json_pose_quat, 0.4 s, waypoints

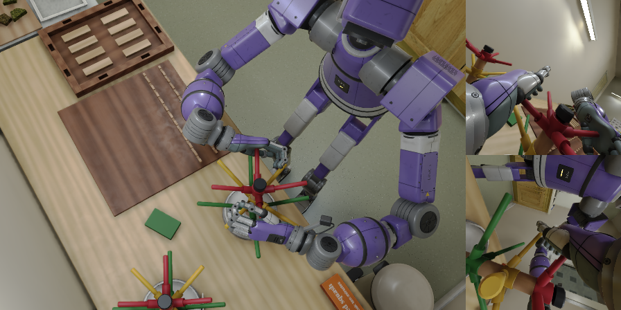R 421 57 207, 20 90 -38, -98 22 0, 0, tips 64 95 79, 23 80 105, 4 84 111, -13 78 106. L 516 69 238, -24 -94 -24, -90 31 -31, 0, tips 65 -96 80, 23 -81 105, 5 -84 111, -13 -78 106. Base. Camera 817 237 1266, -32 -25 -92, -72 69 6
{"right": {"position": [0.421, 0.057, 0.207], "rotation": [0.434, -0.518, 0.648, 0.350], "gripper": 0.000, "thumb": [0.064, 0.095, 0.079], "index": [0.023, 0.080, 0.105], "middle": [0.004, 0.084, 0.111], "ring": [-0.013, 0.078, 0.106]}, "left": {"position": [0.516, 0.069, 0.238], "rotation": [0.422, 0.376, -0.691, 0.451], "gripper": 0.000, "thumb": [0.065, -0.096, 0.080], "index": [0.023, -0.081, 0.105], "middle": [0.005, -0.084, 0.111], "ring": [-0.013, -0.078, 0.106]}, "base": [0.000, 0.000, 0.000]}

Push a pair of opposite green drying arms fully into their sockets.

{"right": {"position": [0.386, 0.010, 0.157], "rotation": [0.421, -0.507, 0.660, 0.361], "thumb": [0.064, 0.096, 0.079], "middle": [0.004, 0.085, 0.112]}, "left": {"position": [0.558, 0.115, 0.190], "rotation": [0.423, 0.380, -0.683, 0.460], "thumb": [0.064, -0.096, 0.079], "index": [0.024, -0.080, 0.105], "middle": [0.004, -0.085, 0.111]}}
